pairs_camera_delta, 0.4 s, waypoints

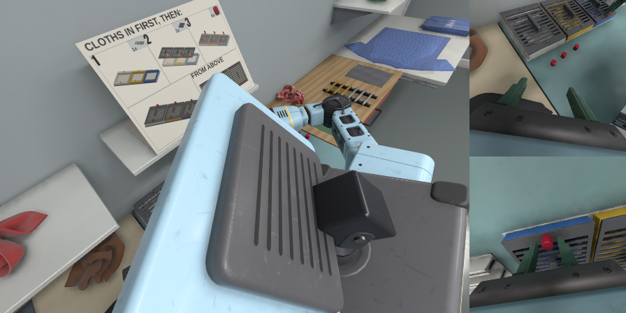R 51 7 986, -9 50 86, -69 59 -42, 38. L -207 344 612, 6 -2 100, 99 -8 -6, 79. Base. Camera 821, -9 -64 -76

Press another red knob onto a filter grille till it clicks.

R: position x=+3 y=-12 z=-16 rotation rx=+0.1 ry=-0.2 rz=+0.1 grip=+4 | L: position x=+0 y=+0 z=+0 | base forward=+0 left=+0 turn_left=+0.0
